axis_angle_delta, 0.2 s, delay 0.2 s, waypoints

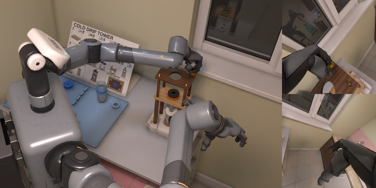R 542 -223 1338, 0 0 -100, 100 0 0, 96, tips 17 -13 122, 29 106 123, 6 107 125, -18 107 121. L 731 257 1160, 0 1 -100, -95 -33 0, 15, tips 17 -30 123, 25 -65 125, 6 -58 124, -13 -40 64. Base. Camera -14 -780 2315, 30 62 -72, 91 -40 3

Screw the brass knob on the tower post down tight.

right position: 0.0 -0.1 0.0
left position: -0.1 -0.1 0.1; rotation: -0.01 0.01 -1.00 47.8; gripper: 0.1; thumb: 0.1 -1.1 -0.3; index: -0.1 0.9 -0.2; middle: 0.0 0.4 -0.2; ring: 0.0 0.0 -0.4
base: 0.0 0.0 0.0
